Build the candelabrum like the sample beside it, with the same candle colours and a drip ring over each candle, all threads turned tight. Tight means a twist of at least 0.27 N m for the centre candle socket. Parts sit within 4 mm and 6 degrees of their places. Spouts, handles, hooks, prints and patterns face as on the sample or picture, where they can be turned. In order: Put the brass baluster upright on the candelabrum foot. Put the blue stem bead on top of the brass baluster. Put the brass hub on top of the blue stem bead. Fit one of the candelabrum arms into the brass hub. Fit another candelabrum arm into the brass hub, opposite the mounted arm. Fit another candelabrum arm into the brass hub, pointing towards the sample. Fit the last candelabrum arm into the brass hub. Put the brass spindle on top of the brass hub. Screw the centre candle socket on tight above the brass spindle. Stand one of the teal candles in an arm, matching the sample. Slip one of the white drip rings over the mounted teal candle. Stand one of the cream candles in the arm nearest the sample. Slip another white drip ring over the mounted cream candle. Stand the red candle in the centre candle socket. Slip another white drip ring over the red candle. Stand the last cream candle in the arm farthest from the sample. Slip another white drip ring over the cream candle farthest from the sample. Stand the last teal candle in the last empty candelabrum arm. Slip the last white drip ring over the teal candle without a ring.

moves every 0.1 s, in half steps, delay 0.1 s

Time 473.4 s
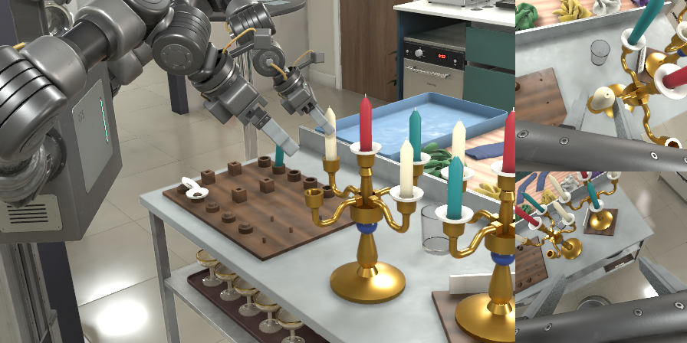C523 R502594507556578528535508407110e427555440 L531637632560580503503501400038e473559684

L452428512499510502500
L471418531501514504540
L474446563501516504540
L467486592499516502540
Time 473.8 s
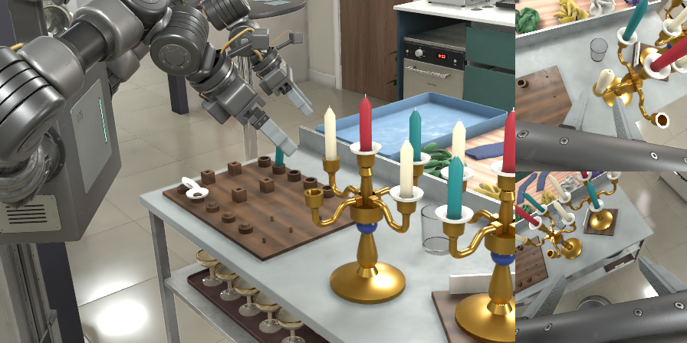C523 R502594506556578528535508407110e427555440 L521624634559581499496501400038e463552691

L462512610499516502528e419550617
L459518611499514502500
L458516606499514502500
L457518604501514503500
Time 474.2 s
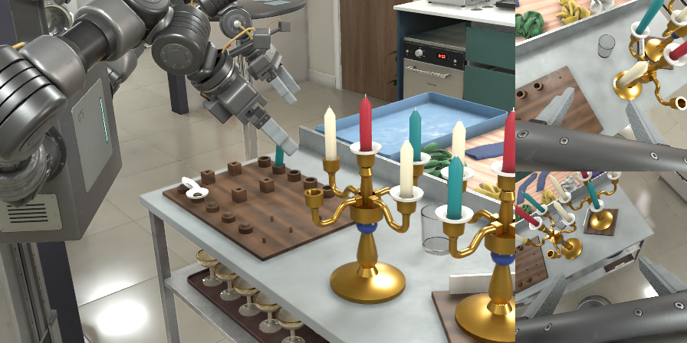C523 R502594507556578528535508407110e427555440 L513624655558581492485500401080e447561714

L456520600502514501500
L454526599500514500500
L451534596499514502500
L446544592499514502500
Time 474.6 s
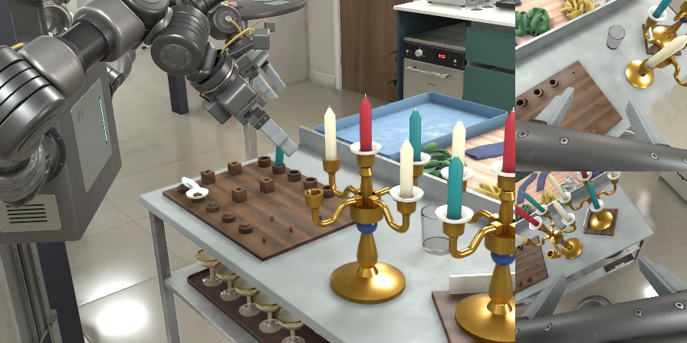C523 R502594507556578528535508407110e427555440 L503629679556582485473500404080e422585735

L440552584502514501500
L437558575502516501500
L436566564500516500500
L434574557500514500500
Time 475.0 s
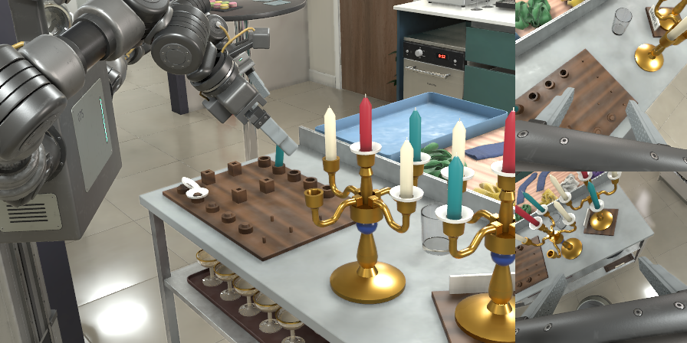C523 R502594507556578528535508407110e427555440 L492638694554582480464500407080e408602739

L430580549500514500500e400566492
L430580543500514500500e397540487
L428582542500514500500e397520482
L431580539501514498500e400504479
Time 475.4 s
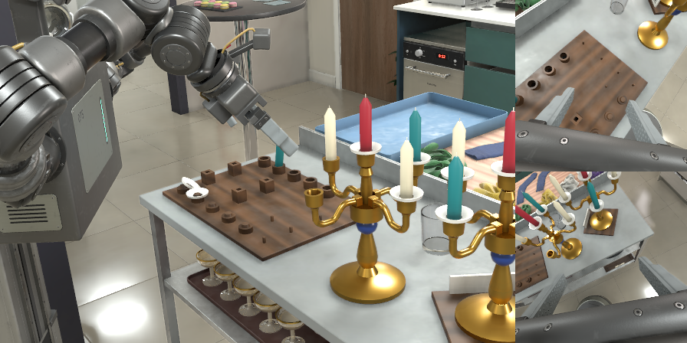C523 R502594507556578528535508407110e427555440 L478655705551582473455499411080e387617738

L429582539500514500500e413506477
L429582539500514500500e426516475
L431582539501514498500e439522475
L431586541499514497500e445520474
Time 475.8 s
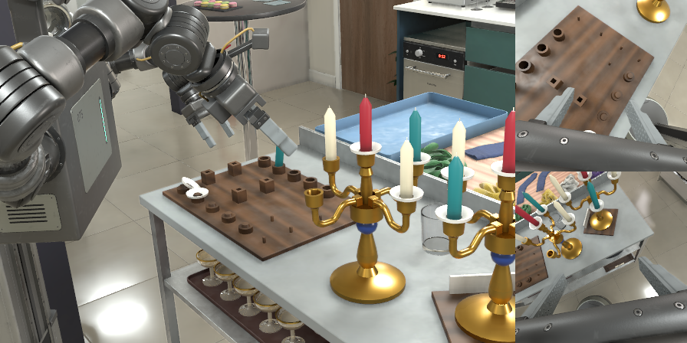C523 R502594507556578528535508407110e427555440 L463672713549581468446500416080e368619733

L431584539499514497500e458518479
L429584539500514500500e466514481
L432582535500512500500
L439580533499512497500
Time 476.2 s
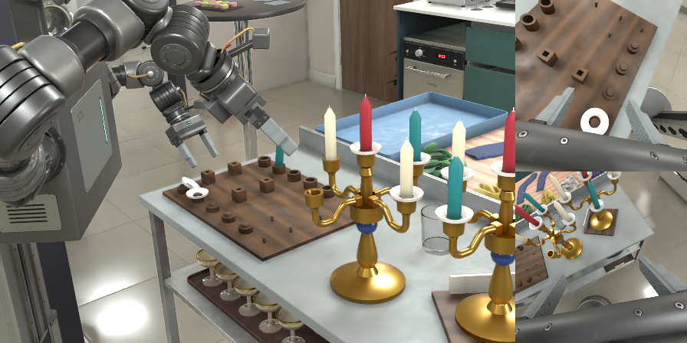C523 R502594507556578528535508407110e427555440 L448690722546580463437500422080e359623728

L462570522501508498500
L486554506500504500500e507518498
L498530499
L501510498
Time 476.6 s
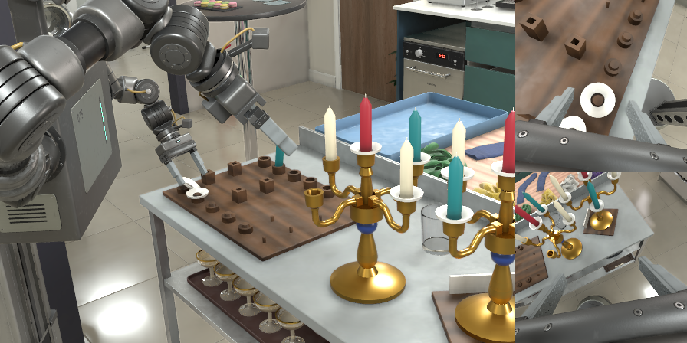C523 R502594507556578528535508407110e427555440 L440704726545579459433500426080e358625727

L500500500502500501500
hold
hold
L504514499
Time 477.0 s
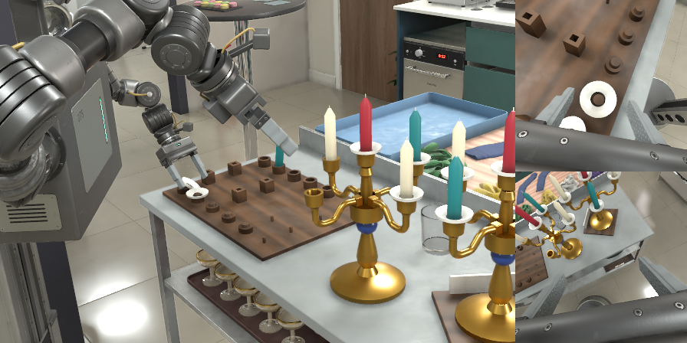C523 R502594507556578528535508407110e427555440 L440706726545580459433500426080e358626727

L508530496
L510536495
L508536494
L506530495
